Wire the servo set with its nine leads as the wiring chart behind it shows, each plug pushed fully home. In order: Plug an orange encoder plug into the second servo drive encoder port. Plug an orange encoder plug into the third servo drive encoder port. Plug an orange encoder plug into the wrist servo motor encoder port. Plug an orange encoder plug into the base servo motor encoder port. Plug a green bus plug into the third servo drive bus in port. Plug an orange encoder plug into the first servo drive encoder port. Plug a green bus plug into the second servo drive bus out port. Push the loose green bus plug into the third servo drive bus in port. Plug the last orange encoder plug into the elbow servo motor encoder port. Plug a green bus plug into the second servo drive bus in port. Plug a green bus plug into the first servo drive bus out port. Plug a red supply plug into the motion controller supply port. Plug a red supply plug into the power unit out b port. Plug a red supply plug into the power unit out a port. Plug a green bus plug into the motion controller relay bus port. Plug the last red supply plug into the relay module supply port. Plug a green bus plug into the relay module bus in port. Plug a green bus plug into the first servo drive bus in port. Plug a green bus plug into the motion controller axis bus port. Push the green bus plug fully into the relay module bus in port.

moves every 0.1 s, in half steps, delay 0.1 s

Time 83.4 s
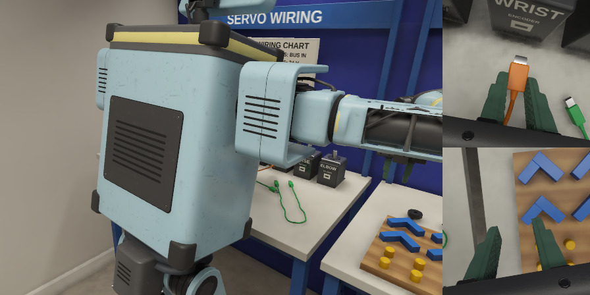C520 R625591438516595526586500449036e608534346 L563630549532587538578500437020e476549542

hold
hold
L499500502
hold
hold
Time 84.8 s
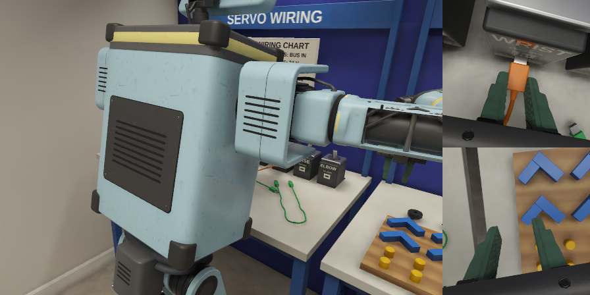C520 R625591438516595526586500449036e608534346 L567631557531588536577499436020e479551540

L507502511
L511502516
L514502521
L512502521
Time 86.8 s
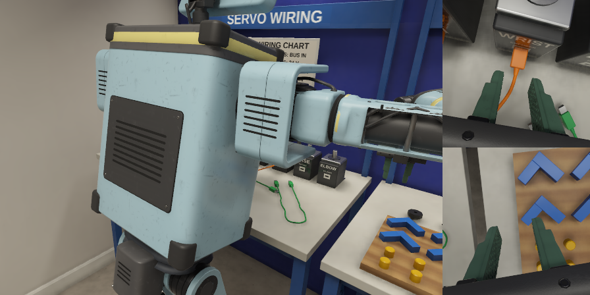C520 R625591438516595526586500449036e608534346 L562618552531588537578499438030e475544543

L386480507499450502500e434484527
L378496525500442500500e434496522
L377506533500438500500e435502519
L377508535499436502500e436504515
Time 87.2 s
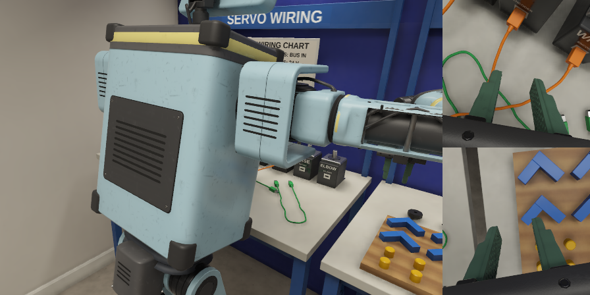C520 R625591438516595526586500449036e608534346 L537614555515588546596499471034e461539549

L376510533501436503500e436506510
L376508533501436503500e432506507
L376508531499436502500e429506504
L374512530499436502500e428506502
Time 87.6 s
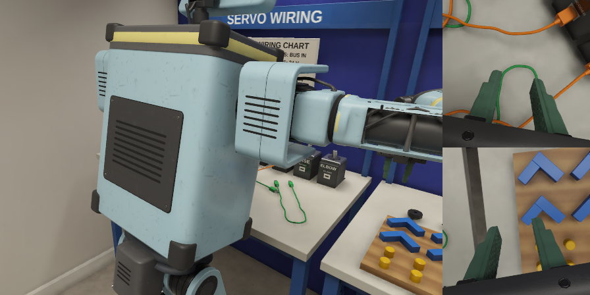C520 R625591438516595526586500449036e608534346 L510615562492588548598499518034e446540552

L379508530502438501500e427504499
L379508528501438503500e428504495
L380508526499438502500e427502491
L379506528500438500500e426500488
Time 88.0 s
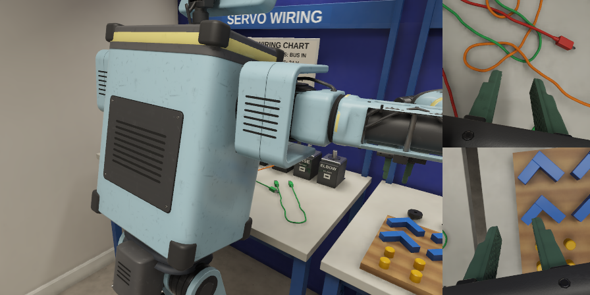C520 R625591438516595526586500449036e608534346 L483617568471587539579499561034e430541552

L382508526499438502500e429500485
L382508525499438502500e432500482
L384504525502438501500e435496479
L383508523501438503500
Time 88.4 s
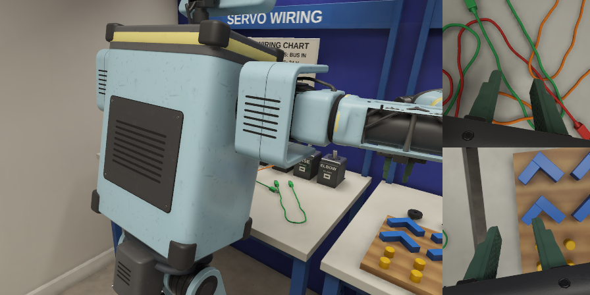C520 R625591438516595526586500449036e608534346 L457619574456587521542499591034e413541548

L387506524499440502500
L387508524499440502500
L394518522500444500500
L410534517500454500500
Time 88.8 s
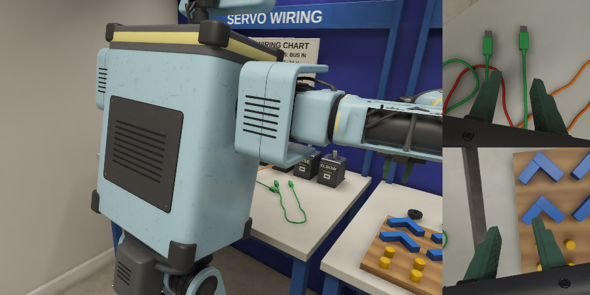C520 R625591438516595526586500449036e608534346 L432621579451587498496500600034e401541543

L436546510502470501500
L467552504502486501500
L489542501
L498520499
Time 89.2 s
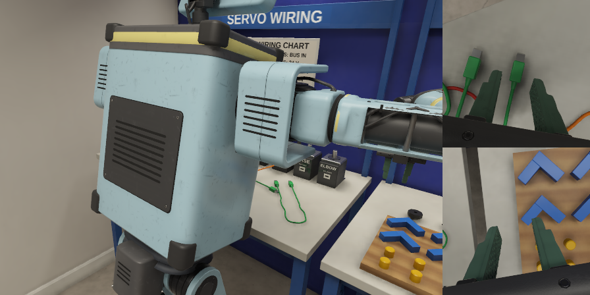C520 R625591438516595526586500449036e608534346 L420631581452587489477500597034e398544541

L500504500500502500500
hold
hold
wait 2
L503498499
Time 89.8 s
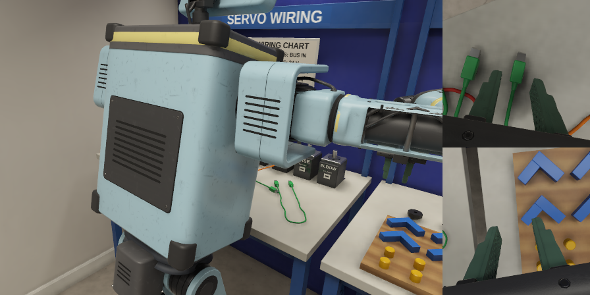C520 R625591438516595526586500449036e608534346 L420633581452587489477500597034e399545541

hold
hold
hold
L489520501500502500500e505500504
L479536501
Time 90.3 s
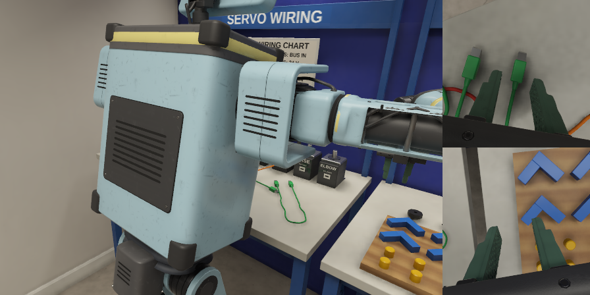C520 R625591438516595526586500449036e608534346 L420632581452587489477500597034e399544541

L481540500499502502500
L487532500
L494522498
L498510499
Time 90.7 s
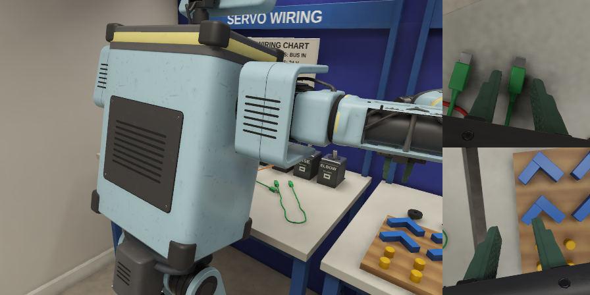C520 R625591438516595526586500449036e608534346 L417640581451587489479500598034e400547542

hold
L500500500
L500500500501500498466
hold
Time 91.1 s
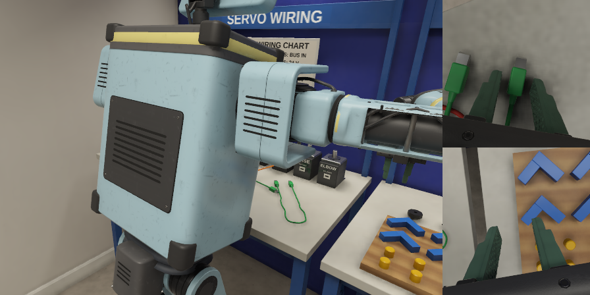C520 R625591438516595526586500449036e608534346 L417641581451587489479500598034e401547542

L500500500500500500500
hold
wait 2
L500498500
L502480501
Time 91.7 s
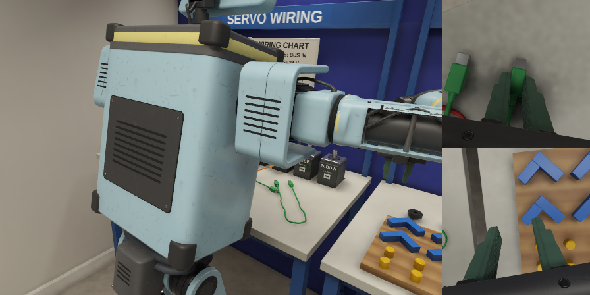C520 R625591438516595526586500449036e608534346 L416641581452587489479500598015e401547542

L504460501
L506446500
L508446501
L506466502
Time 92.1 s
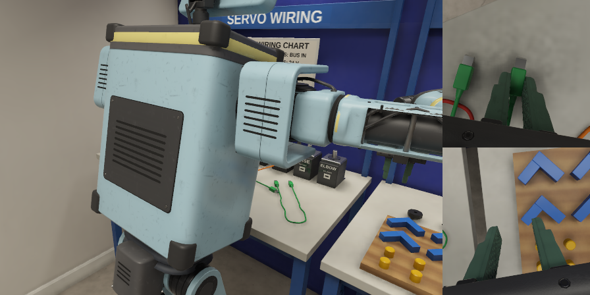C520 R625591438516595526586500449036e608534346 L417634581452587490479500598015e398544541

L502490501
hold
hold
L500490525500510500500
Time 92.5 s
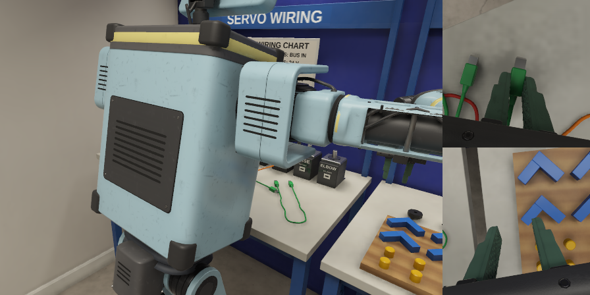C520 R625591438516595526586500449036e608534346 L418629581452587490479500598015e397543540

L499478554500524500500
L502470583500534500500
L507470601499542502500e538492519
L520480612501546503500e556498527
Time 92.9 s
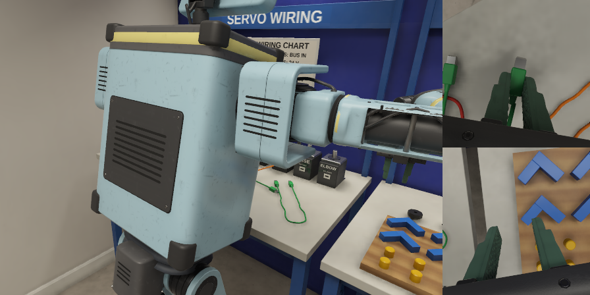C520 R625591438516595526586500449036e608534346 L418625592451587497494500600015e399543542

L532496614502548501500e567510526
L542514609500548500500e579522524
L547524600502548501500e584528521
L548536579502548501500
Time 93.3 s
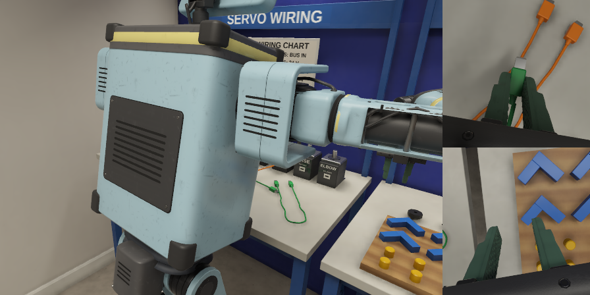C520 R625591438516595526586500449036e608534346 L424624616452587514529501596015e414545548

L543540561503546499500
L538544546501542498500
L531548535501536498500
L519548519501524498500
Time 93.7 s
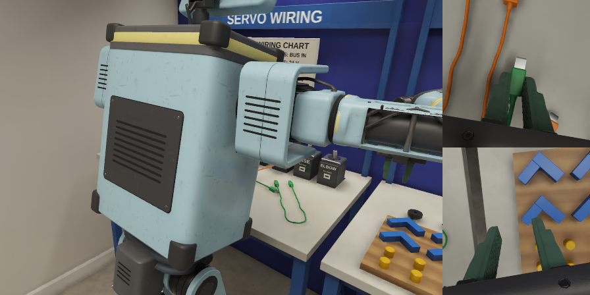C520 R625591438516595526586500449036e608534346 L434632630460587529559500581015e428552550

L508542507501510498514
L501524503
L500508500
hold
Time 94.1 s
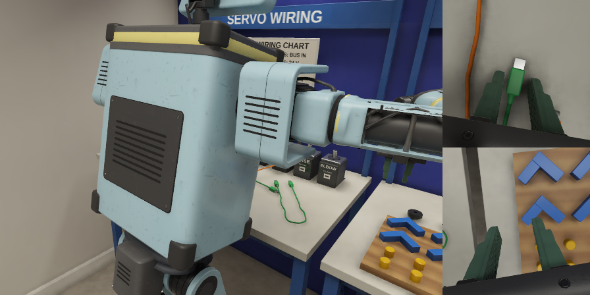C520 R625591438516595526586500449036e608534346 L436641633464587533567500574029e435559548

L501498498
L505484497
L506468494500500500505
L509462490
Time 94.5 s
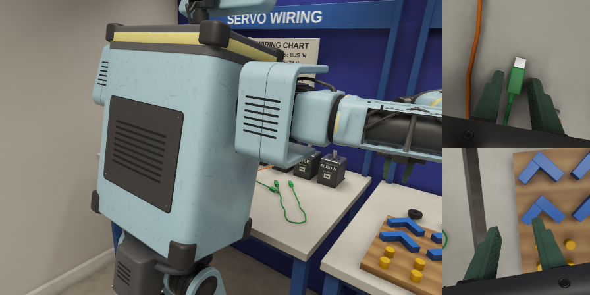C520 R625591438516595526586500449036e608534346 L437639633464587533567499574029e433558549

L509468490
L506482494
L501494498
hold
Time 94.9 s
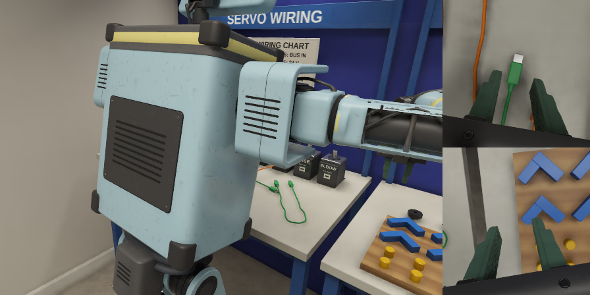C520 R625591438516595526586500449036e608534346 L438633631464587533567499574034e427552550

hold
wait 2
L474492496500500500505
L444484492e449474496
L413476488500498500500
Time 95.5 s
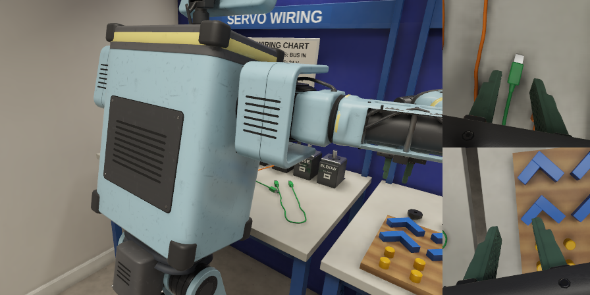C520 R625591438516595526586500449036e608534346 L437632631464587533567500574038e425551549

L396472483500498500500
L386470482500498500500
L390472483500498500500
L399492488
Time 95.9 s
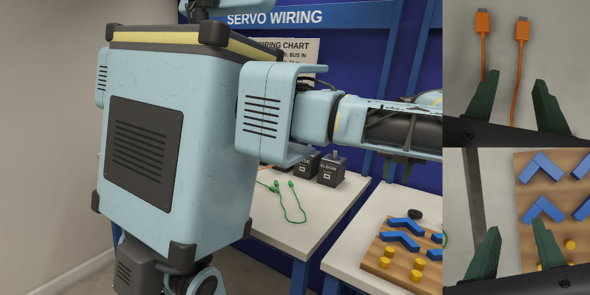C520 R625591438516595526586500449036e608534346 L415626627463587533566499575039e407545545

L414516493500498500500
L448538500
L480544504
L499530504
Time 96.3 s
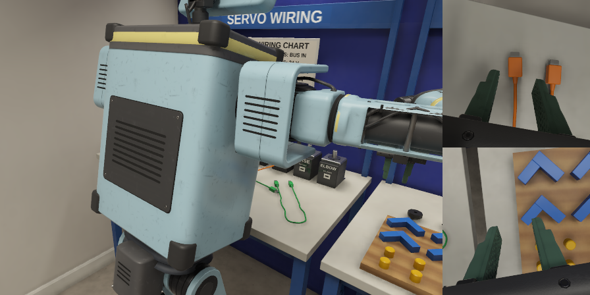C520 R625591438516595526586500449036e608534346 L397628626463587533565499576039e399545541

L499510502
hold
hold
L491518508500504500500
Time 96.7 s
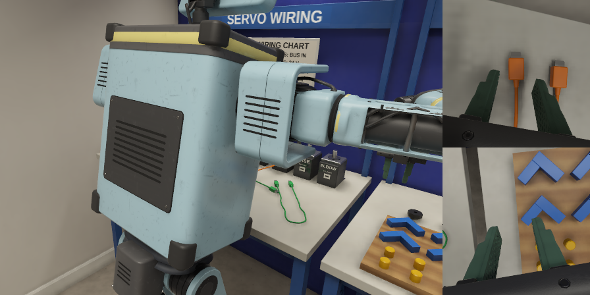C520 R625591438516595526586500449036e608534346 L396632626463587533565499576039e401547542

L482534515500506500500
L483540513
L489532509500502500500
L496520505
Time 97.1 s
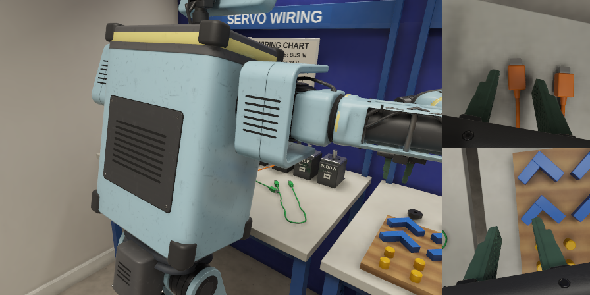C520 R625591438516595526586500449036e608534346 L394638628464587534567499574039e406552543

L499510502
hold
hold
L500500500500500500461
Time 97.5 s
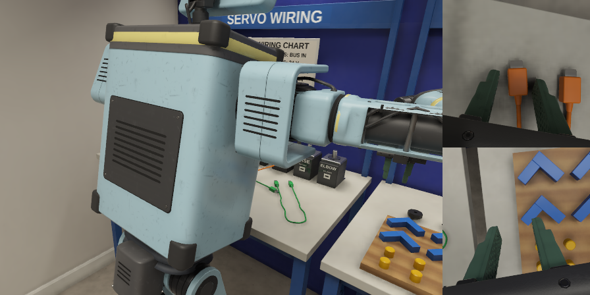C520 R625591438516595526586500449036e608534346 L393641629464587534568499574039e408555544

hold
hold
hold
L500496500
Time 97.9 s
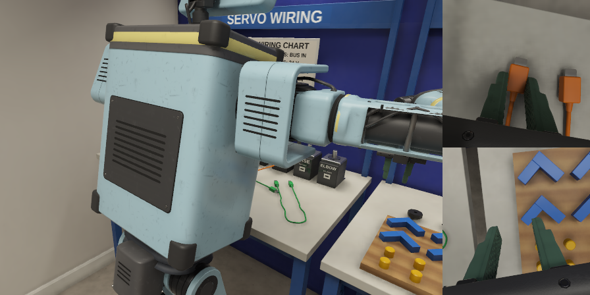C520 R625591438516595526586500449036e608534346 L393641629464587534568499574020e408555544

L503480499
L503460499e477464501
L504448495
L507448492
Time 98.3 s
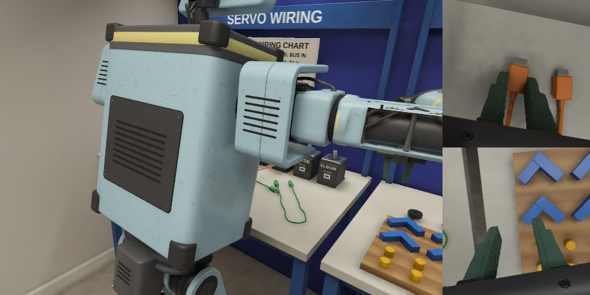C520 R625591438516595526586500449036e608534346 L393635629464587534568499574020e405551543

L504466495
hold
hold
L501500503
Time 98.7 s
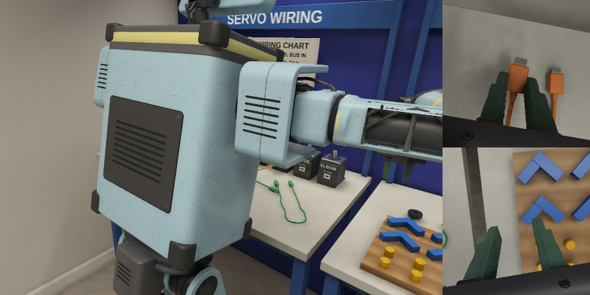C520 R625591438516595526586500449036e608534346 L394629628464587534568499574020e400546542

hold
hold
L514478483500504500500
L530456466500508500500
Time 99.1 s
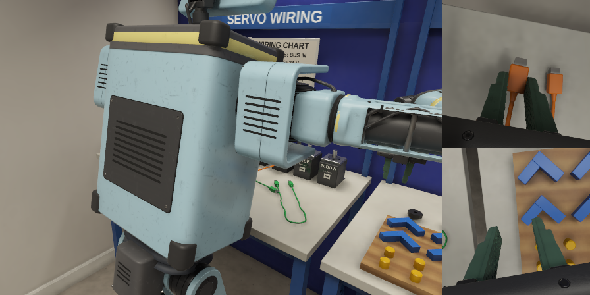C520 R625591438516595526586500449036e608534346 L394629628464587534568500573020e401546542

L542436449500512500500
L552424439498516499500
L557416437498516499500
L557414435498516499500
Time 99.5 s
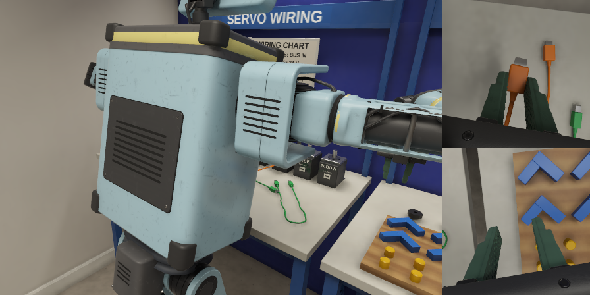C520 R625591438516595526586500449036e608534346 L404614616468587538575499566020e387538535

L559412435500516500500
L559412435500516500500
L562416432498518499500
L567422430497520501500
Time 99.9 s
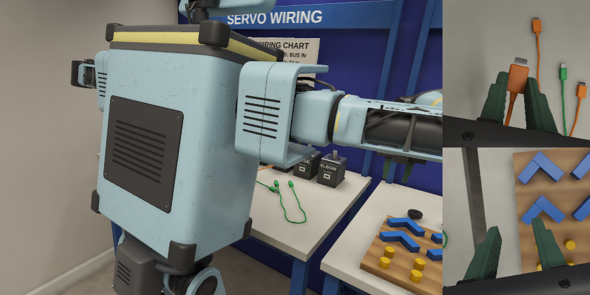C520 R625591438516595526586500449036e608534346 L417594602473586542583499556020e378535526

L578436429497520501500
L587450428498522499500
L598466427498524499500
L602480426498524499500
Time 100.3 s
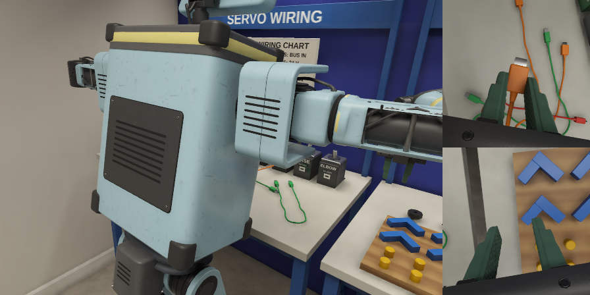C520 R625591438516595526586500449036e608534346 L434581586480586546591499542020e376534525

L604488427498524499500
L605490429500524500500e551488548
L606492427500524500500e563484552
L610492427500526500500
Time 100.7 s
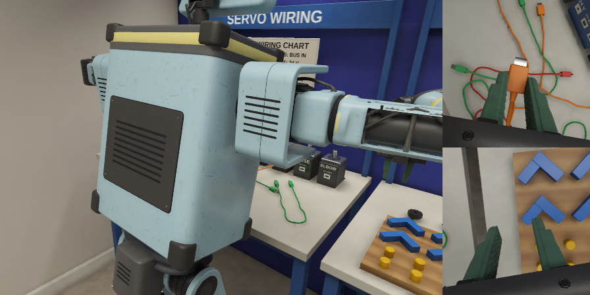C520 R625591438516595526586500449036e608534346 L457578571488586549597499525020e385533533

L611502431497526501500
L609512437497524501500
L611520444498524499500
L612528448499524497500
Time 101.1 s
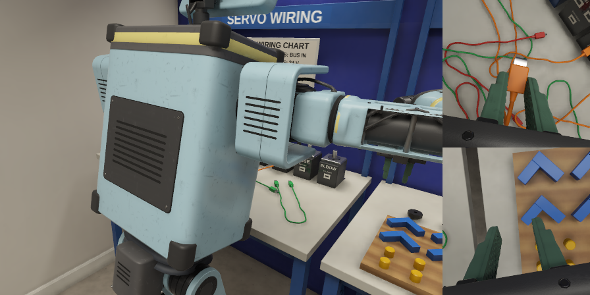C520 R625591438516595526586500449036e608534346 L481579556497586550600500506020e405530545

L610534452501524498500e615506527
L612536453500524500500e618508520
L612538453500524500500e616514511
L610540452498524499500e611520501
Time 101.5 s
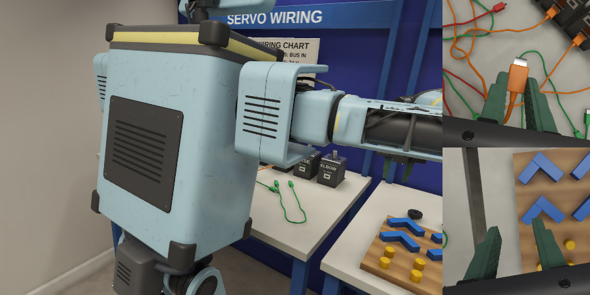C520 R625591438516595526586500448036e608534346 L506587545506587550599500488020e431531552

L612538453499524497500e607522493
L612538455501524498500e604522484
L611542458501524498500e598524477
L613544463501526498500e593524472
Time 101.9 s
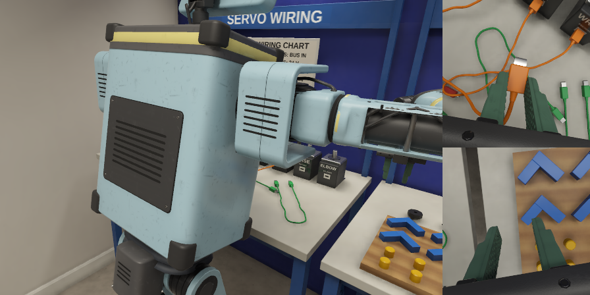C520 R625591438516595526586500449036e608534346 L531595535515586548596500471020e455536551

L613554470500526500500e586530469
L611554475499526497500e579532465
L612558480499526497500e572534460
L608562485501526498500e567536455
